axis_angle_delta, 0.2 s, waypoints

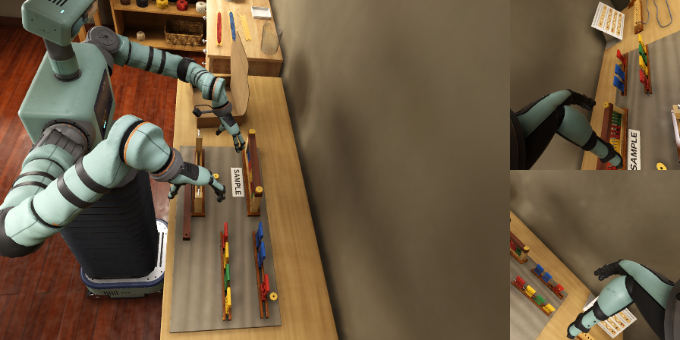R 353 -436 1445, 0 0 -100, 100 0 0, 81, tips 13 -10 103, 20 89 104, 5 90 105. L 464 -20 1160, -2 11 -99, -74 66 9, 81, tips 13 10 103, 20 -89 104, 5 -90 105. Base. Camera 353 -841 2058, 17 60 -78, 99 -9 14

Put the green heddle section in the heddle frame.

right position: 0.0 0.0 0.0; rotation: -0.65 0.74 -0.17 0.1; thumb: 0.0 0.0 0.0; index: 0.0 0.0 0.0; middle: 0.0 0.0 0.0
left position: -0.5 1.7 -3.8; rotation: -0.93 -0.23 0.27 4.0; thumb: 0.0 0.0 0.0; index: -0.1 0.0 0.0; middle: 0.0 0.0 0.0
base: 0.0 0.0 0.0
